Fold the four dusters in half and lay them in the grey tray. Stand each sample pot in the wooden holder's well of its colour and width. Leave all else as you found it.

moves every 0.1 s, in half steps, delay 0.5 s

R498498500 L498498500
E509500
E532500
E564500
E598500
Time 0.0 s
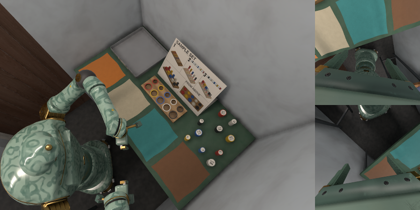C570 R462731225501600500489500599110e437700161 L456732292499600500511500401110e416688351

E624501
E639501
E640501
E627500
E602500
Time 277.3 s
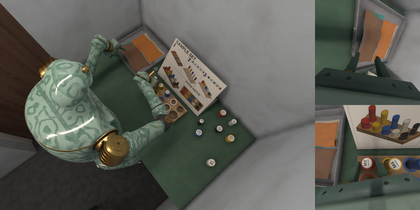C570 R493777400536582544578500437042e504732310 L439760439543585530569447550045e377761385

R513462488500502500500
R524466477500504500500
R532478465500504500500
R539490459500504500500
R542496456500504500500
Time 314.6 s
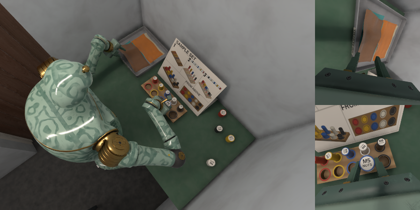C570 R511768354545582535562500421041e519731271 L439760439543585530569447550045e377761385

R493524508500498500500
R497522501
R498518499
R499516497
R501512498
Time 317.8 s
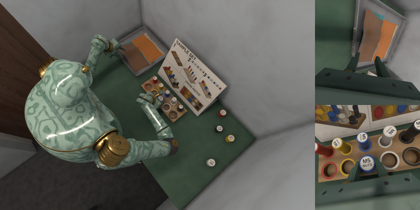C570 R502782365543582537565500424041e513738280 L439760439543585530569447550045e377761385

R500500500500500500510
hold
hold
hold
hold
hold
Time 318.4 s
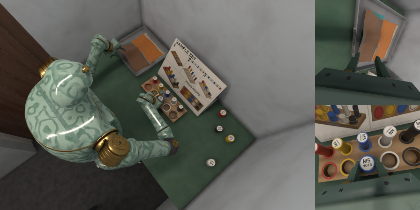C570 R502783365543582537565500424051e513738280 L439760439543585530569447550045e377761385

R501492498
R500486500
R500480500
R498476499
R500468500
R501464498
R506464489500502500500
R514466480500504500500
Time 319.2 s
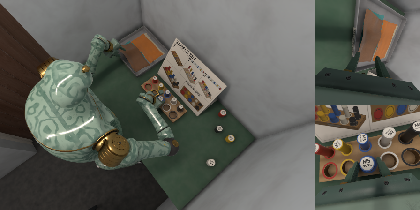C570 R502781365543582537565500424051e513737280 L439760439543585530569447550045e377761385

R525476467500506500500
R531486456500508500500
R533494451500510500500
R535498451500510500503
R536500449498510499500
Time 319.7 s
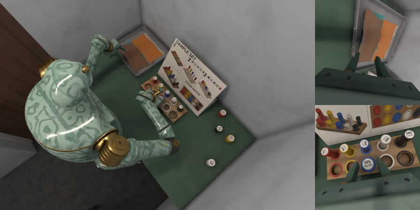C570 R503772364544582537565500424051e515735279 L439760439543585530569447550045e377761385

R536500449498510499500
R535498447500508500500
R535498447500508500500
R537500448500510500500
R537500448500510500500
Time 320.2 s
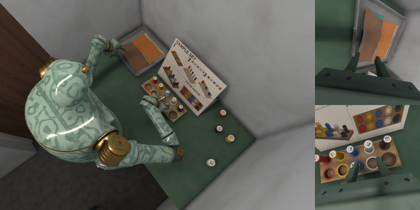C570 R513769350547582533558500418054e519731267 L439760439543585530569447550045e377761385

R537500446501510498500
R538498444501510498503
R538498444498510499500
R538498444498508499500
R537500446500508500500
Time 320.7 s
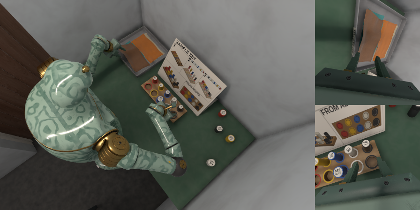C570 R522770338549582529551500414054e520724252 L439760439543585530569447550045e377761385

R538500444500510500500
R538500444500510500500
R538498444500510500500
R539498442500510500500
R541500443500510500503
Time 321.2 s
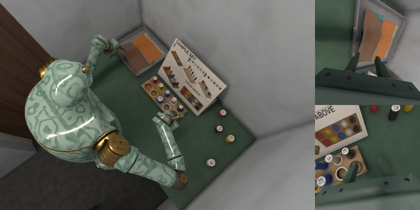C570 R533770322552582525543500410057e519715237 L439760439543585530569447550045e377761385

R540500444500508500500
R540498444500508500500
R538498444498510499500
R538500444498510499500
R539500446500510500500
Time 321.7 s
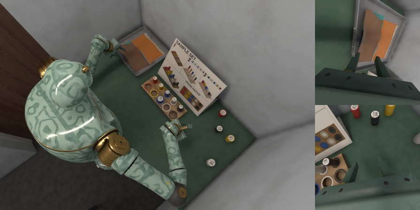C570 R544770306554582520535500406060e516704225 L439760439543585530569447550045e377761385

R539500446500510500500
R539500446500508500500
R540500444500508500503
R539498446500510500500
R539498448500510500500
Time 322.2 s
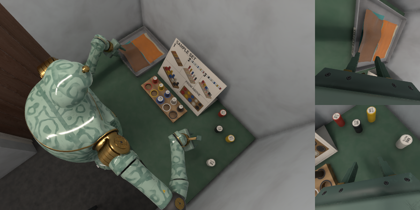C570 R555770292555582515526500404060e512694218 L439760439543585530569447550045e377761385

R537500452501510498500
R536500454499508497500
R536500456498508499500
R534504459500506500500
R530508466500506500500
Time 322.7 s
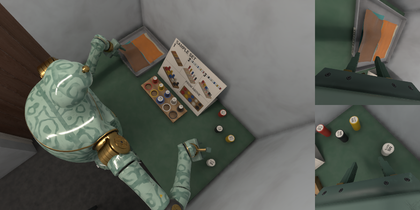C570 R564770279556582511519500402063e509688214 L439760439543585530569447550045e377761385

R523512472
R513514483500504500500
R505516493
R500518500
R500516500
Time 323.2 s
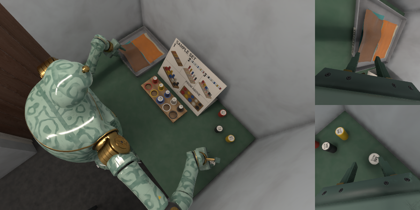C570 R575771266557582507511500401063e508686213 L439760439543585530569447550045e377761385

R500508500
hold
hold
R500506500
R501514498500500500495
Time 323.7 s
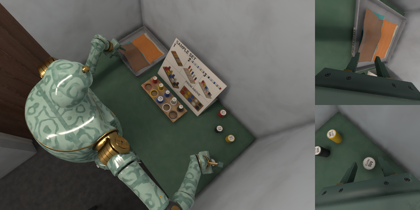C570 R577776264557582505510500400063e509688214 L439760439543585530569447550045e377761385

R501518498
R499520497
R499522497
R501522498500500500495
R501518498
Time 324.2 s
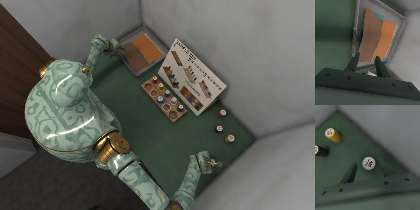C570 R577778264557582506510500400061e509689215 L439760439543585530569447550045e377761385

R500514500
R500508500
hold
hold
R498498499500500500496
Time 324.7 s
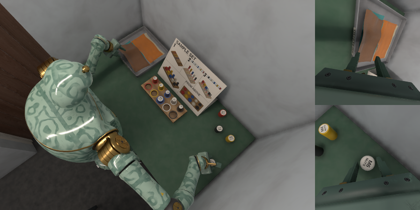C570 R577784264557582505510500400053e510693216 L439760439543585530569447550045e377761385

hold
R500500500500500500496
R500500500
R500500500500500500496
hold
R500498500500500500496
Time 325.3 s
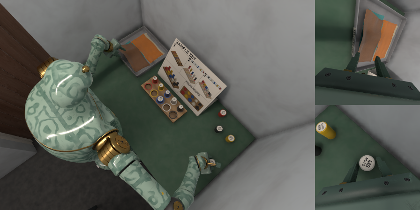C570 R577785264557582505510500400049e510693216 L439760439543585530569447550045e377761385

hold
hold
hold
R498492499
R498484499
R500478500
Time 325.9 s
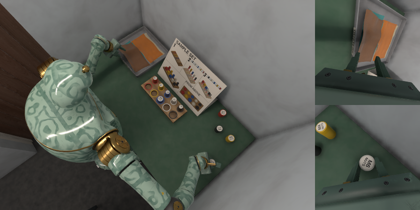C570 R577785264557582505510500400041e510694216 L439760439543585530569447550045e377761385

R499472502
R496468505
R492464510
R483468522500496500500
R475474533500492500500
R468482546500492500500
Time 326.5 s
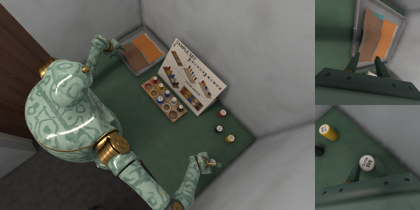C570 R577780264557582505510500400041e510691215 L439760439543585530569447550045e377761385

R464488551500492500500
R461492552500490500500
R461492554500490500500
R461492554502490501500
R461494554502490501500
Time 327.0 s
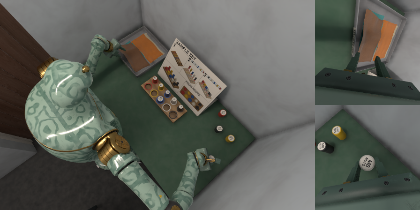C570 R572773271557582508514500401041e509688214 L439760439543585530569447550045e377761385

R461494554500492500500
R461494554500492500500
R461494554500490500500
R461494554500490500500
R460496556500492500500e516530525
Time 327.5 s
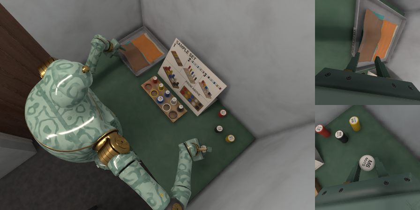C570 R562771285556582513523500403041e510692216 L439760439543585530569447550045e377761385

R460496556500492500500e517528528
R460496556500490500500
R459498553500490500500
R458496555502490501500
R460496556502490501500
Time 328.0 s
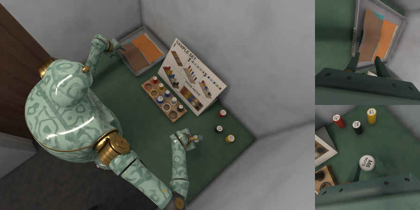C570 R550769301555582518531500405041e514700222 L439760439543585530569447550045e377761385

R460496556500492500500
R458498555500492500500
R460498556500490500500
R461498554500490500500
R461498554500492500500
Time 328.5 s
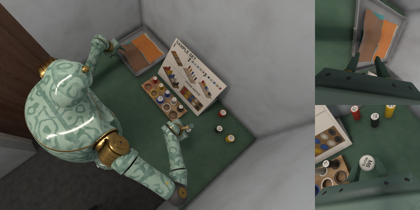C570 R539769316553582523540500408041e518709231 L439760439543585530569447550045e377761385

R459498553502492501500
R459498553502490501500
R461498552500490500500
R464498551500490500500
R462500550500490500500
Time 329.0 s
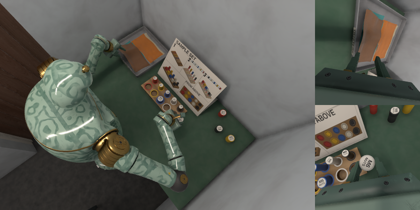C570 R529768329551582526546500411041e520719244 L439760439543585530569447550045e377761385

R463502548500492500500
R467502543501494498500
R471508538503494499500
R478516530502494501500
R487522517
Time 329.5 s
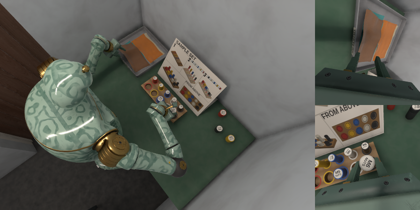C570 R518768344548582531555500416041e520727258 L439760439543585530569447550045e377761385

R494522504500498500500
R498520499
R498518499
R500516500
R498512499
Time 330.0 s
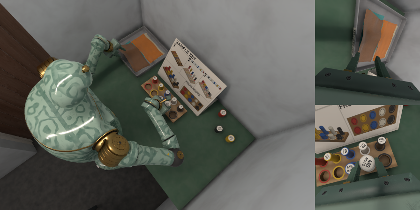C570 R512772352547582534558500419041e518732267 L439760439543585530569447550045e377761385

R501508498
R501508498
R500506500
R498504499
R498502499
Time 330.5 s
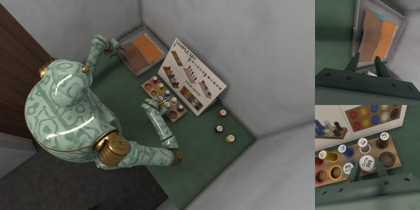C570 R512776352547582534558500419041e517734267 L439760439543585530569447550045e377761385

hold
hold
hold
R501500498
R501504498
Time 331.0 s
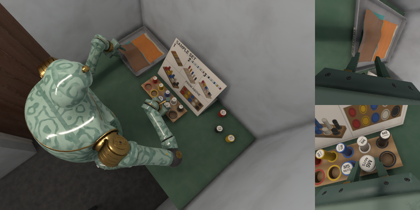C570 R512778352547582534558500419041e516734267 L439760439543585530569447550045e377761385

R501506498
R500506500
R500508500
R498508499
R498506499
R500506500
R500508500
